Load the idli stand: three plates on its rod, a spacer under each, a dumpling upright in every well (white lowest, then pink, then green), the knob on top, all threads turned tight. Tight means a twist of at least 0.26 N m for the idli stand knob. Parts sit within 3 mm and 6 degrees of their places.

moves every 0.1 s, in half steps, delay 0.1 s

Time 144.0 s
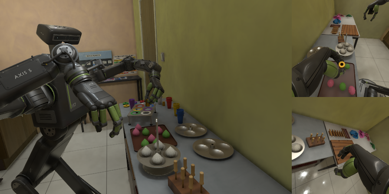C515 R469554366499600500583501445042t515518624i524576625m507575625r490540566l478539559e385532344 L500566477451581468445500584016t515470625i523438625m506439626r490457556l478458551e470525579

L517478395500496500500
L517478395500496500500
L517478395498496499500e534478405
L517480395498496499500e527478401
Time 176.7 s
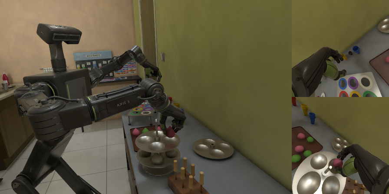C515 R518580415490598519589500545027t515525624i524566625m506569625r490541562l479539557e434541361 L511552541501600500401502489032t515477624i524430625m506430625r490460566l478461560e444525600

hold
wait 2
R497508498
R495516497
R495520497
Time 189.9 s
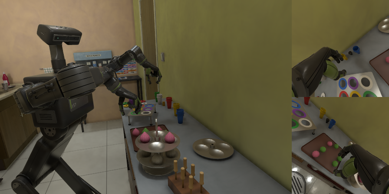C515 R476576466499600500595501532050t515514625i524579625m506580625r490541566l478539560e448521380 L511553541501600500401501489032t515477624i524430625m506430625r490460566l478461560e444526600

R505498553500462500500
R506498551502462501500e516506527
R506498551503462499500
R504502550501464498500
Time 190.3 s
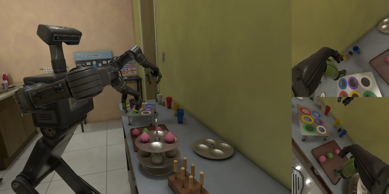C515 R477576477498600500581501558050t515514625i524579625m506580625r490541566l478539560e452523386 L511553541501600500401501489032t515477624i524430625m506430625r490460566l478461560e444526600

R503510547500464500500
R503544537500468500500
R503578525501474498500
R500596512501482498500
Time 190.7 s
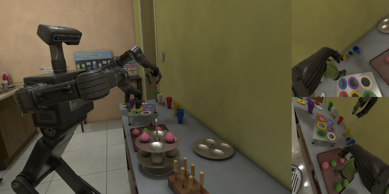C515 R478580488499600500563501577050t515514625i524579625m506580625r490541566l478539560e456528392 L511552541502600500401502489032t515477624i524430625m506430625r490460566l478461560e444526600

R497592501500488500500e507556507
R497572498e503540502 Le500500500
R497546498
R497522498
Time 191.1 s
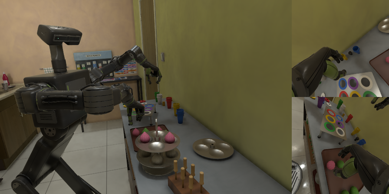C515 R479599489499600499555501583050t515514625i524579625m506580625r490541566l478539560e458539393 L511552541501600500401501489032t515477624i524430625m506430625r490460566l478461560e444526599

hold
hold
hold
hold
R498510499501498498500
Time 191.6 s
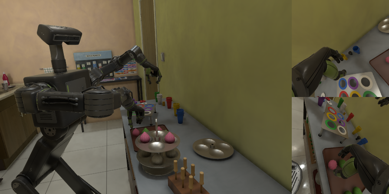C515 R479602489499600500556501583050t515514625i524579625m506580625r490541566l478539560e458541393 L511553541501600500401501489032t515477624i524430625m506430625r490460566l478461560e444526600

R498524499
R497538498
R497542498501500498500
R497538498
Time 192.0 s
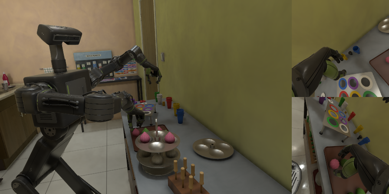C515 R478609489499600500555500584050t515514625i524579625m506580625r490541566l478539560e458545393 L511553541501600500401501489032t515477624i524430625m506430625r490460566l478461560e444526600

R498526499
R498510499
R497502501
hold
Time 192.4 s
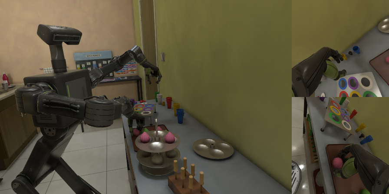C515 R479614489500600500555500584050t515514625i524579625m506580625r490541566l478539560e458550394 L511553541501600500401501489032t515477624i524430625m506430625r490460566l478461560e444526600

Rt500506500i500495500m500495500
hold
Rt500506500i500495500m500495500
Rt500505500i500495500m500495500
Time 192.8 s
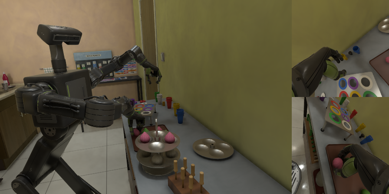C515 R478614490500600500555500584041t515519625i524575625m506575625r490541566l478539560e458550394 L511552541501600500401501489032t515477624i524430625m506430625r490460566l478461560e444526600

Rt500504500i500495500m500495500
Rt500504500i500495500m500495500
Rt500505500i500495500m500495500
Rt500502500i500499500m500499500
Rt500503499m500499499r500500499l501500499
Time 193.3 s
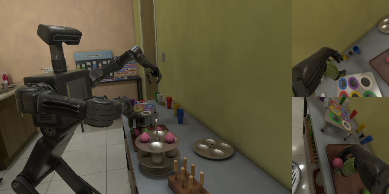C515 R478614490500600500555500584032t515523625i524569626m506570626r490541566l478539560e458550394 L511553541501600500401501489032t515477624i524430625m506430625r490460566l478461560e444526600

Rr500500498l501500498
Rt500505499i500497499m500497499r500500497
Rl500500498
hold
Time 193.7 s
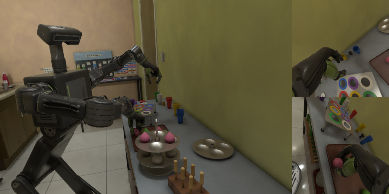C515 R478614489500600500555500584031t515523624i524569625m507570625r490541563l479539558e458550394 L511553541501600500401501489032t515477624i524430625m506430625r490460566l478461560e444526600

R497496498
R498482496
R499464497
R498440499e503456502
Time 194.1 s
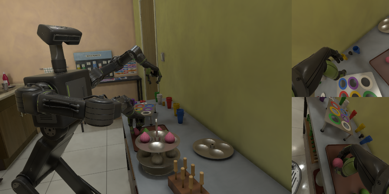C515 R478612489500600500555500584030t515523625i524569625m507569625r490540563l479539557e458549393 L511553541501600500401501489032t515477624i524430625m506430625r490460566l478461560e444526600

R498420499e501440498 Le499502502
R499404494500502500500
R504400486499504502500
R516418460499508502500
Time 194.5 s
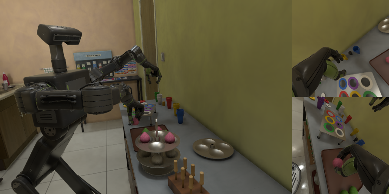C515 R479594489500600500556500583030t515524625i524569625m507569625r490540563l479539557e458538392 L511552541501600500401501489032t515477624i524430625m506430625r490460566l478461560e444526600

R529440435500512500500
R536464416500514500500
R541480408500514500500e461490438
R542486406500514500500
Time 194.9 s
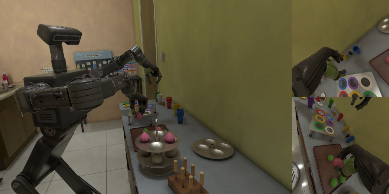C515 R486583474499600500563500578030t515524625i524569625m507569625r490540563l479539557e452531383 L511552541501600500401501489032t515477624i524430625m506430625r490460566l478461560e444526600

R542486406500514500500
R541488408500516500500
R542488406500516500500
R542488406500514500500
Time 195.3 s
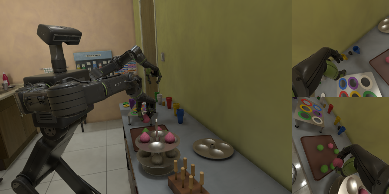C515 R496581454499600501571500570029t515524625i524569625m507569625r490540563l479539557e443531371 L511553541501600500401501489032t515477624i524430625m506430625r490460566l478461560e444526600

R542488406500514500500
R539488411500514500500e473496476
R534490420500514500500
R522502446
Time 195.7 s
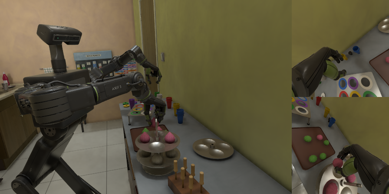C515 R505579435499600501578500562029t515524624i524569625m507569625r490540563l479539557e436532363 L511552541502600500401502489032t515477624i524430625m506430625r490460566l478461560e444526600

R510516473498504499500
R502514489
hold
hold
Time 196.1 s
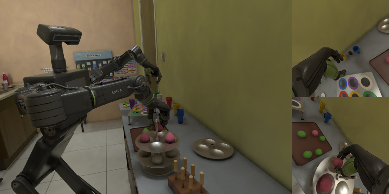C515 R508581429499600500580500560029t515524624i524568625m507569625r490540563l479539557e434533361 L511553541501600500401501489032t515477624i524430625m506430625r490460566l478461560e444526600

hold
R496506500
R494514501
R496518500t501503499
R496516500
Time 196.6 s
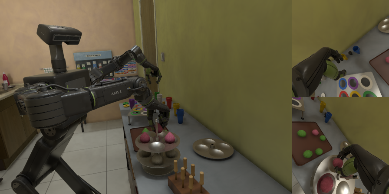C515 R507583430500600500580500560029t515524624i524568625m507569625r490540563l479539557e434534361 L511552541501600500401501489032t515477624i524430625m506430625r490460566l478461560e444526600

R497514498
R497512498m500499500
R497508498t500501500i500499500
Rt500499500i500501500m500501500
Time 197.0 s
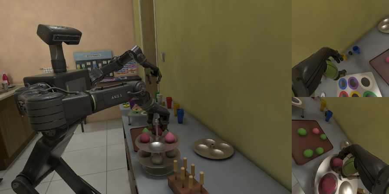C515 R507586430500600500580500560029t516525624i524568625m507569625r490540563l479539557e434536361 L511552541501600500401501489032t515477624i524430625m506430625r490460566l478461560e444526600

Rt500496500i500503500m500503500
Rt500495500i500506500m500506500
Rt500495500m500506500r500500502l500500501
Ri500504500l500500502
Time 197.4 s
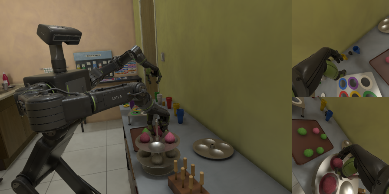C515 R507587430499600500580500560035t516521624i524572625m507572625r490540563l479539557e434536361 L511552541501600500401501489032t515477624i524430625m506430625r490460566l478461560e444526600

Rt499498500r500500502
Rr500500502l500500502
hold
hold
R498480499
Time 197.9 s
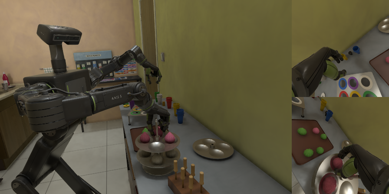C515 R507587430499600500580500560043t515518624i524576625m507576625r490540566l478539560e434536361 L511552541501600500401501489032t515477624i524430625m506430625r490460566l478461560e444526600

R498464503
R500458523500502500500
R501464550500506500500t500496500i500504500m500504500
R506490577500508500500e545478545
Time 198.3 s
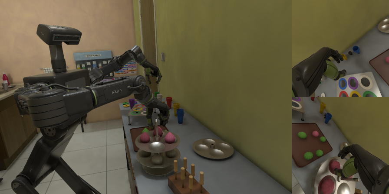C515 R507580433499600500581500559043t515518624i524576625m507576625r490540566l478539560e435533362 L511552541502600500401502489032t515477624i524430625m506430625r490460566l478461560e444526600

R506518596500508500500t500497500
R506532603500508500500
R506534603501508498500
R507532601501508498500
